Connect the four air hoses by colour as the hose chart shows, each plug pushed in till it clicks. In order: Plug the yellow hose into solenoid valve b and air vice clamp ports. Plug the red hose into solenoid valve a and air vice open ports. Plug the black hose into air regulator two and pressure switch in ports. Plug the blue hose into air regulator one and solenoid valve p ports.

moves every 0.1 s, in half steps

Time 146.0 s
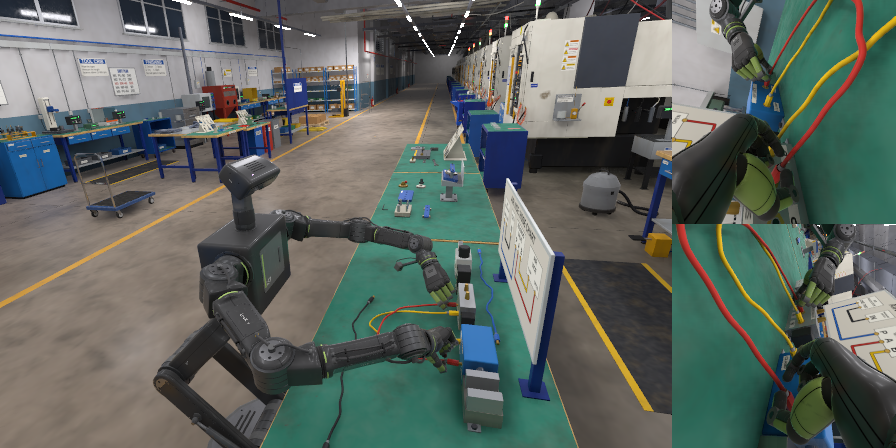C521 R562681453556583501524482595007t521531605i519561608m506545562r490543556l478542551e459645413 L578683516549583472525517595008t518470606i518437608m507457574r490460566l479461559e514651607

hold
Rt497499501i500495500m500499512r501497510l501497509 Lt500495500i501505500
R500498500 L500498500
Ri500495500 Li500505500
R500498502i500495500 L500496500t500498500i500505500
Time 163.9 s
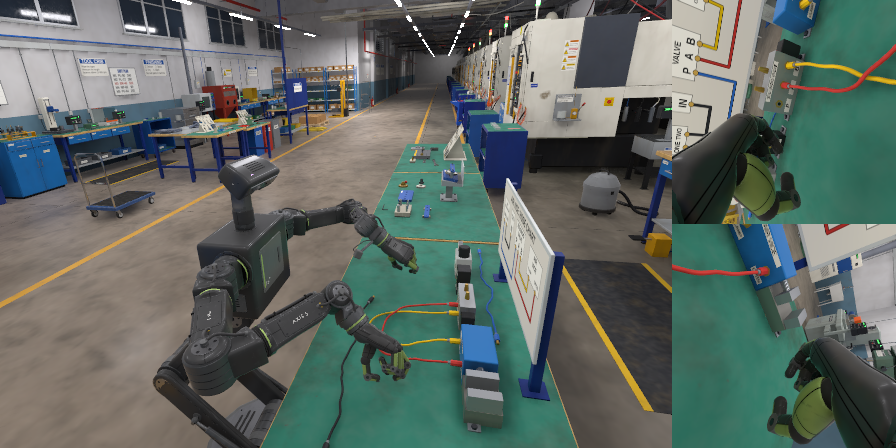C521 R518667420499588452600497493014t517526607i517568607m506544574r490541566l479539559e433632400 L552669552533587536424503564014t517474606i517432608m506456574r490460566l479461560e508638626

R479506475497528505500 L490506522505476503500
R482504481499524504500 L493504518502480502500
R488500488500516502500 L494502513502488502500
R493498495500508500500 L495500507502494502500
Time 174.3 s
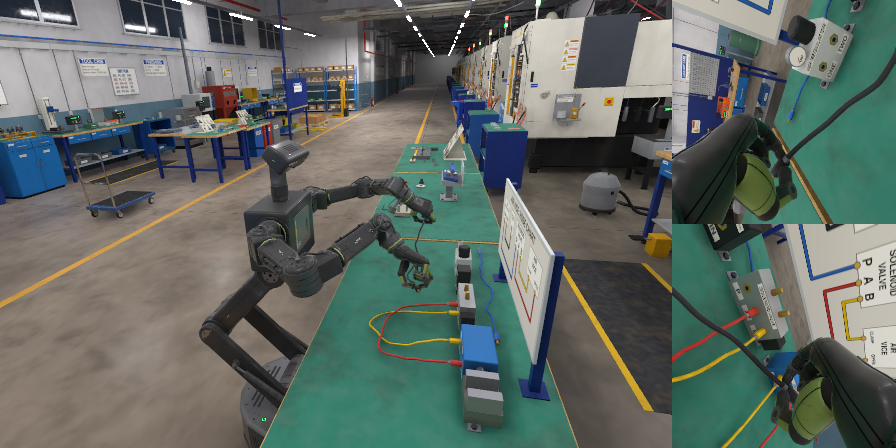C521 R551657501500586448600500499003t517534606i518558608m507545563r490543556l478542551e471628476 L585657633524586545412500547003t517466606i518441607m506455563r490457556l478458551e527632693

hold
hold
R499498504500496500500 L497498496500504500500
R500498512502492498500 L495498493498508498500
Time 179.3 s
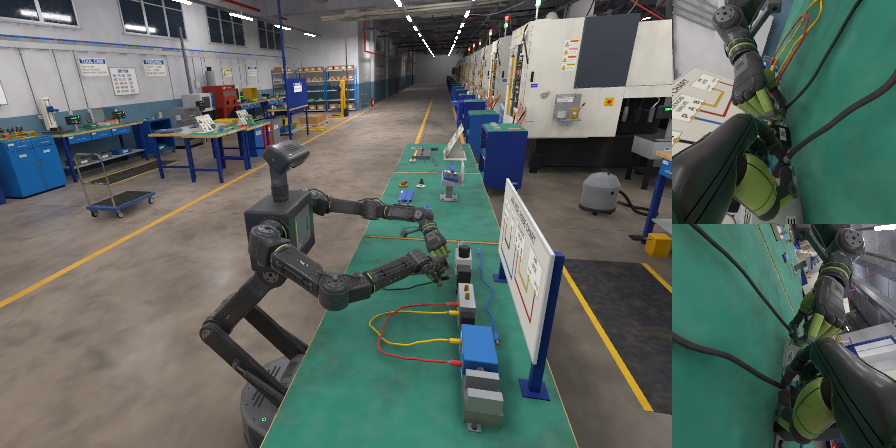C521 R586683556554584509523475594000t516536606i519554607m507546562r490543556l478542551e490651494 L593682581543584467524524594004t518467606i518442607m506454562r490457556l478458551e532653676

R514514497 L515512493i501506497
R508504499 L508504497
R500500500
hold
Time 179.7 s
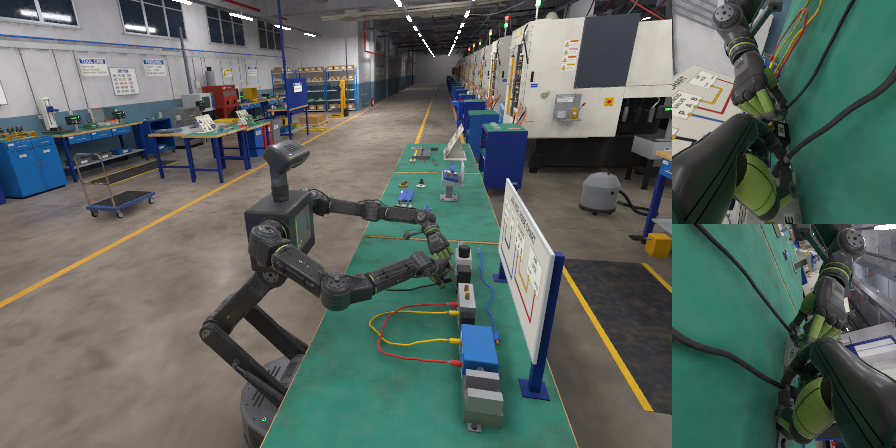C521 R588684556554584509523475594000t516536606i519554607m507546562r490543556l478542551e491652496 L595683581543584467524524594004t518467606i518442607m506454562r490457556l478458551e532654674

hold
R494502501 L499496504
R490504502 L501494508
R496502501 L505496505
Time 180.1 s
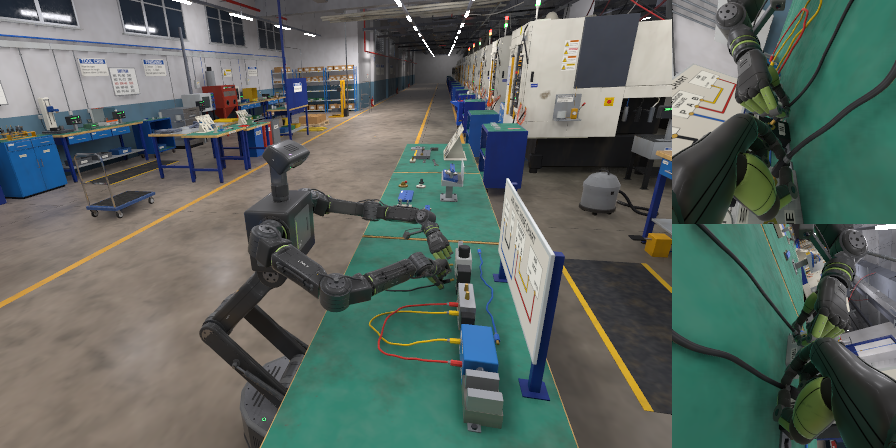C521 R587685556554584509523475594000t516536606i519554607m507546562r490543556l478542551e490652495 L595683582543584467524524594004t518467606i518442607m506454562r490457556l478458551e532654674

R504498499 L508496499
R510498498 L509498494
R512496498500502498500 L511498494
R506484501497514492500 L508494499499500492500
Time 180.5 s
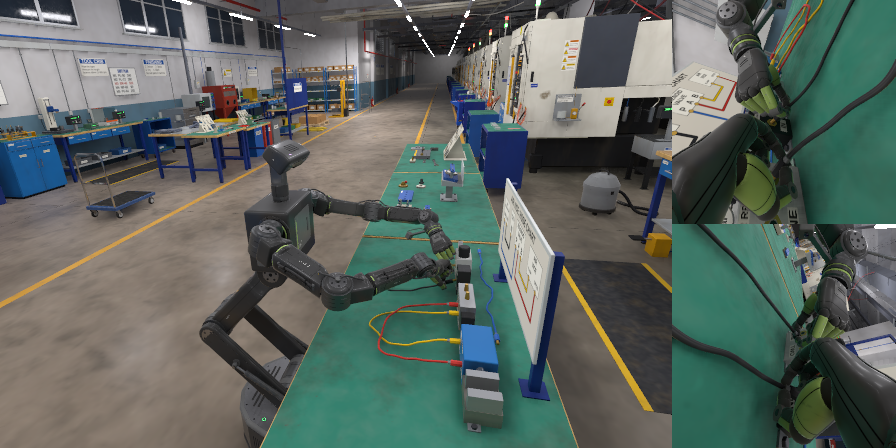C521 R589685556554584508524475594000t516536606i519554607m507546562r490543556l478542551e491653497 L598683581543584467524524594004t518467606i518442607m506454562r490457556l478458551e533654672

R498470509495524485500 L500490502495498485500
R498470509497518486500 L499490504495498487500t500493497
R499484504t502509495i502493496 Lt500494498
Rt501511494i502492495e502492500
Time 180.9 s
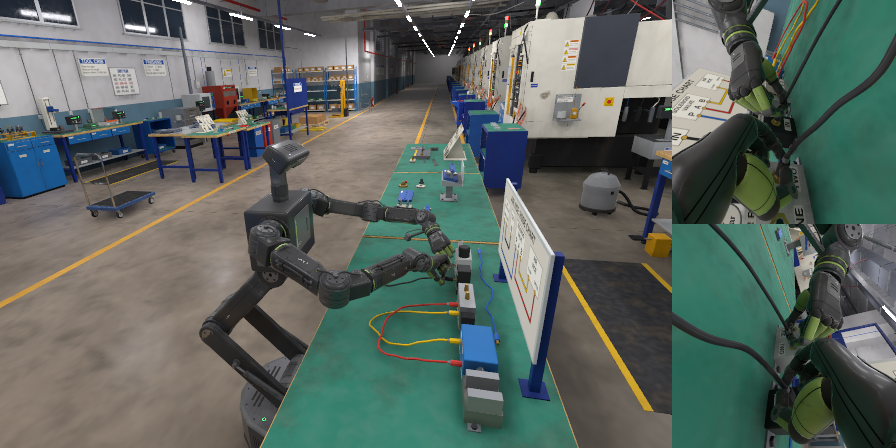C521 R589681557561580500533475591000t518535607i520554607m507546562r490543556l478542551e490649494 L598682581550579465526525593004t518467607i518441608m506454562r490457556l478458551e532655674

Rt501512494i502491495 Lt500493497
R498496500500500498500t500511495i500492496 Lt500491496i502508496
Rt500512494i499491495 Lt500490495i502509495
Rt500513493i498491495 Lt500489494i502510494
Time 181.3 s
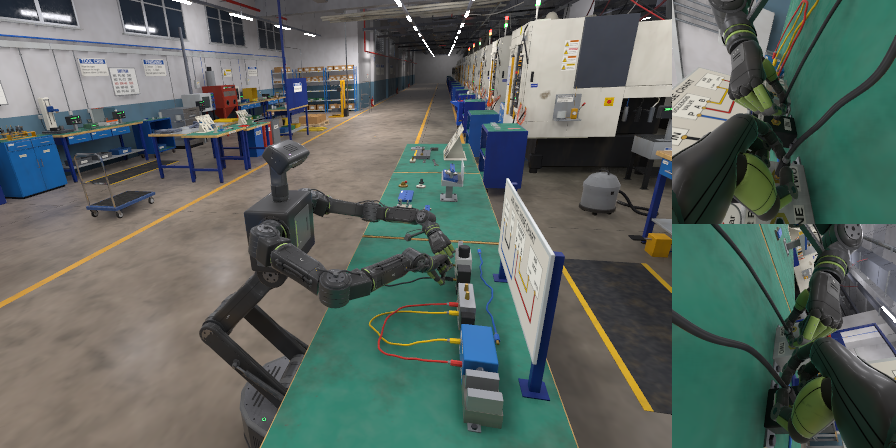C521 R589681557561579500533475591000t519536607i521554607m507546562r490543556l478542551e490648494 L598682581550579465526525594004t518467607i519442608m506454562r490457556l478458551e532655674

Rt501514492i501489493 Lt500490495i501509495
Rt501517490i502486491m500499501 Lt501487493i502512493m500501501
R502496500t502521486i504483488 L502498500t501481489i503517489
R506496499t502522486i504482488 L506498499
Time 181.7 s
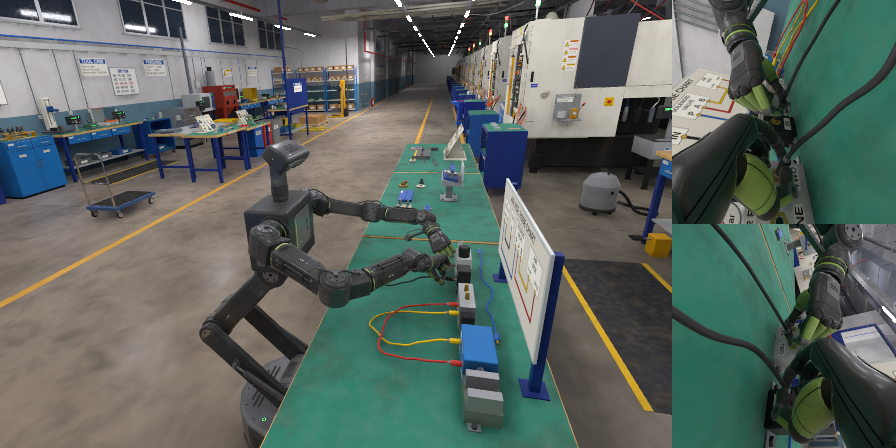C521 R589681557561579500532475591000t518536606i519554607m507545563r490543556l478542551e490648494 L599682581550580466526524594003t518467607i520442608m506455563r490457556l478458551e532655674

R508496497 L508496497t501483491i502515491
R511496494t502522486 L509496496t501481489i502517489
L510498498t502479488i504518488
Ri504482488 Lt501478487i504519487
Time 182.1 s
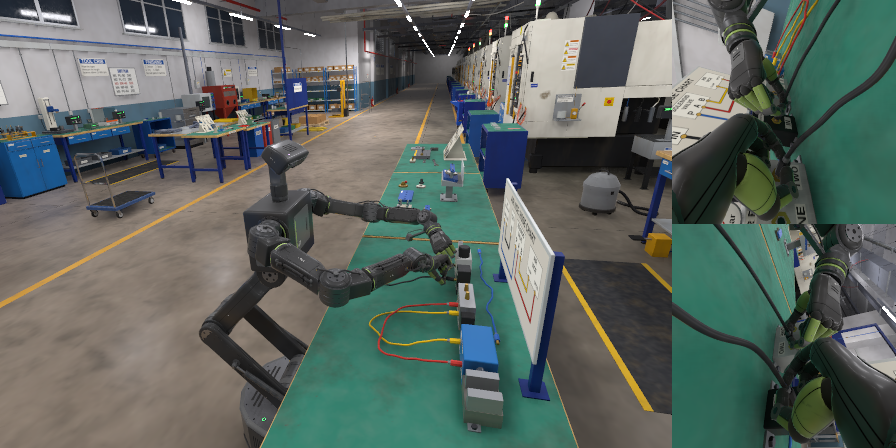C521 R590681557561579500532475591000t518536606i519553607m507545563r490543556l478542551e491648495 L600682581550580465526524593003t519467607i518442607m506455563r490457556l478458551e532656672

hold
hold
hold
R504496497 L502496502500500500500t501482490i503516490
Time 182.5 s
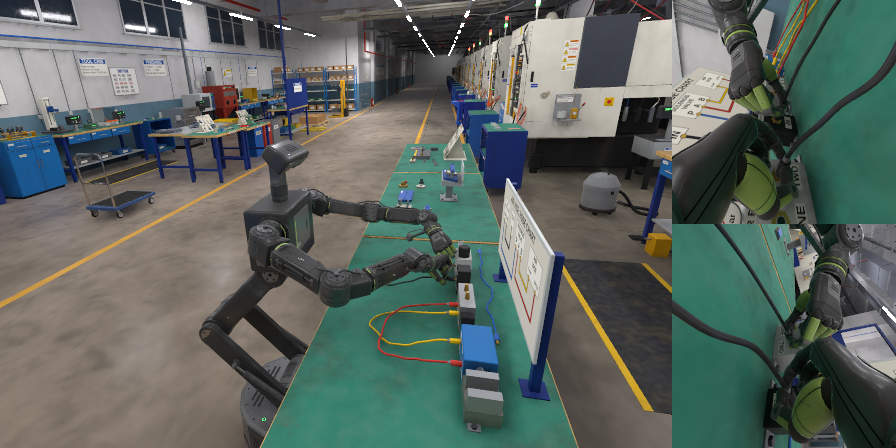C521 R590681557561579500532475591000t518536606i519553607m507545563r490543556l478542551e491648495 L600682581550580465526524593003t519466607i519442607m506455563r490457556l478458551e532656672

R504496497500498500500t502517490i503487492m500500502r500499502l500499501 Lt500493497i501507497
R502498498500494500500t500505496i500499497m500500506r500499504l500499503 L502498500t500501500i500499500
R502498500500494500500t499496501i499508501m500498507r500498508l501497506 L500498500500502500500t500503500i500497500
R500498502500494500500t499494502i499510501m499499508r500499505l501499505 L496498501t500503500
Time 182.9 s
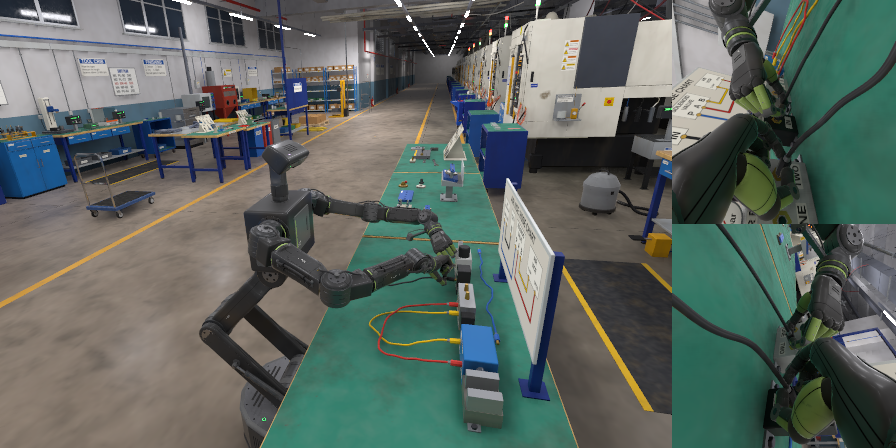C521 R590681556561579502530475592000t519536606i519556606m507544568r490541560l478540554e491649495 L600682581550579465527524593005t519468607i519440608m506455563r490457556l478458551e532655672

R497498505500492500500t499493502i499510502 L488500502500500502500i500498500
R493498505500492502500i499505501m500500502r500500502l500500502 L480500504501498504500t500501500
R491494506501492504500t499498499i500501500m500500502 L478498502501498504500
R491496506501494504500i500499500r500500502l500500502 L480498502501498504500e500492510
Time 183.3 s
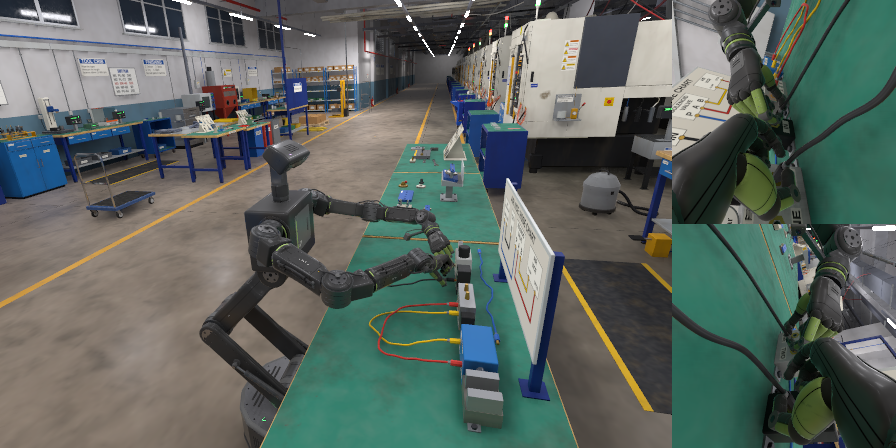C521 R590681558559580506524475594010t517529607i518564608m506543574r490541564l478539558e492650496 L597682581548581466525525594008t519470607i519438608m506455563r490457556l478458551e532655674

R493498505501496504500t500501499r500500502 L486500501t499499500i499499500m500501504r500502504l500501503
Rt500502499i500499500 Lm500501507
Rl501500501 Lm500501507r500502507l501502506
Rt500503499 L496498501m500500506
